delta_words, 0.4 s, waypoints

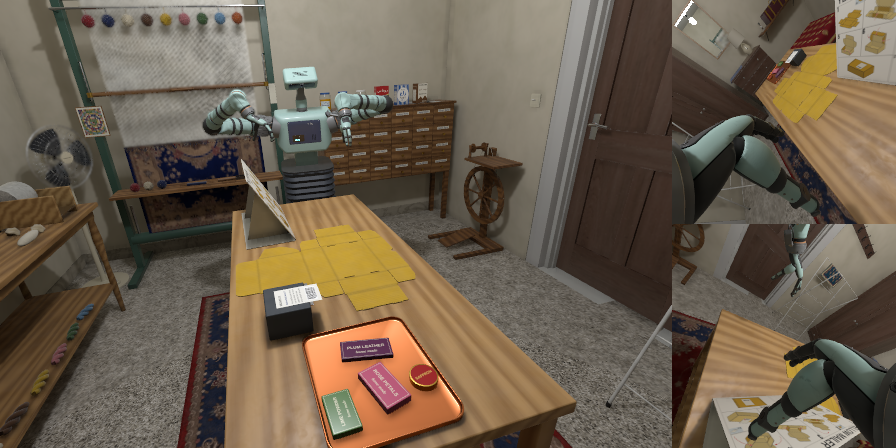R -353 233 1609, 0 100 0, 93 0 -36, 81, tips 13 -10 103, 18 89 104, 3 90 105. L 31 272 1613, 1 100 1, -16 0 99, 81, tips 13 10 103, 18 -89 104, 3 -90 105. Base. Camera 576, -2 39 92, 100 6 0

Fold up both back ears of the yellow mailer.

R right 3 up 1 near 1 tipaway 0t500500500 L right 3 near 1 tipaway 0 B517630415
